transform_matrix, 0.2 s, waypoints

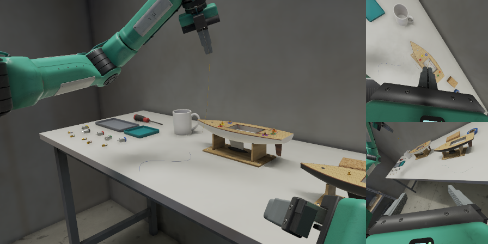R 608 -65 975, -2 90 -43, 89 -18 -42, 110. L 544 622 1146, 28 28 -92, 96 -7 27, 1. Camera 477 -300 1153, -2 97 -25, 100 1 -4
right matrix: 0.454 0.891 -0.016 0.608 0.392 -0.184 0.901 -0.065 0.800 -0.415 -0.433 0.975; gripper: 0.110
left matrix: -0.006 0.961 0.276 0.544 0.957 -0.075 0.279 0.622 0.289 0.266 -0.920 1.146; gripper: 0.001

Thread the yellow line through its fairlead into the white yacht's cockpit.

right matrix: 0.453 0.891 -0.016 0.608 0.391 -0.183 0.902 -0.065 0.801 -0.415 -0.432 0.975
left matrix: -0.328 0.904 0.275 0.588 0.929 0.254 0.271 0.602 0.175 0.344 -0.922 1.149; gripper: 0.005
